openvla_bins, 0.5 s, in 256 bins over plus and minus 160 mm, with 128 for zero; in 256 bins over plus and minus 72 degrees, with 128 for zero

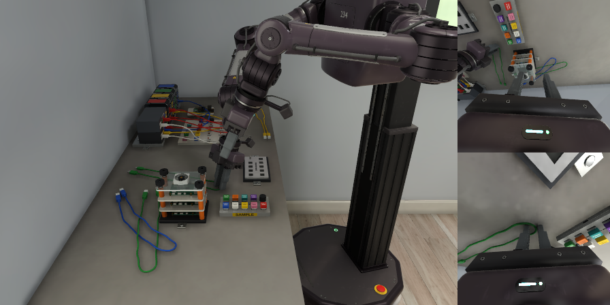R -28 102 1141, -23 94 24, 68 33 -65, 17. L -1 -11 855, -34 78 52, -26 45 -85, 40. Base. Camera 640, -3 -88 -47

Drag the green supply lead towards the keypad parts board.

128 128 128 128 128 128 0 128 128 128 128 128 128 93 128 128 128
